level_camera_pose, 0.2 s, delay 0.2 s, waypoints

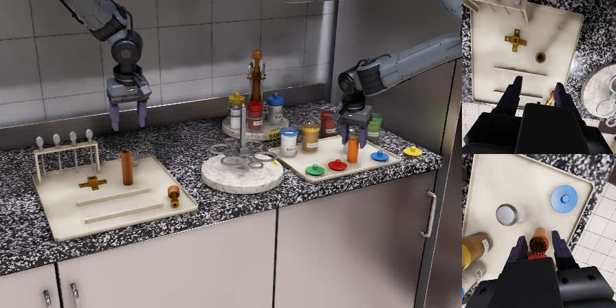R 376 611 1529, 14 97 22, 83 0 -55, 46. L -264 481 1327, -9 98 19, 90 0 44, 59. Base. Camera 1522, 0 39 92, 100 -1 0
R594653632514597522583500445046 L434620582491598519590500544059 B500500500

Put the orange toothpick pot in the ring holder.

R594652632514597522583500445027
